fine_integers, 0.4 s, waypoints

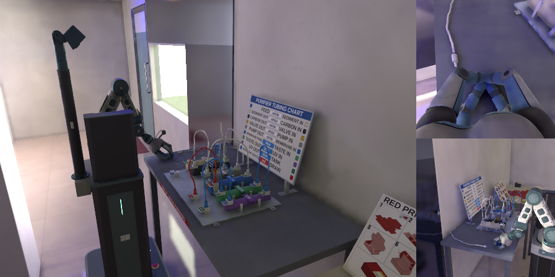R 151 -372 14, -21 -71 -67, -54 66 -52, 2, tips 0 -11 154, 9 0 154, 0 10 153, -9 0 153. Base. Camera -1597 119 728, 87 -37 -32, -40 -92 -2
15100,-37168,1383,6257,-24693,9671,167,0,-1073,15408,900,0,15397,0,995,15326,-888,0,15315,0,0,0

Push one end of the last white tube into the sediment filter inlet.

15084,-37158,1348,6256,-24683,9678,2767,0,-2174,15721,2365,0,15702,0,2481,15766,-2276,0,15716,7,1,1
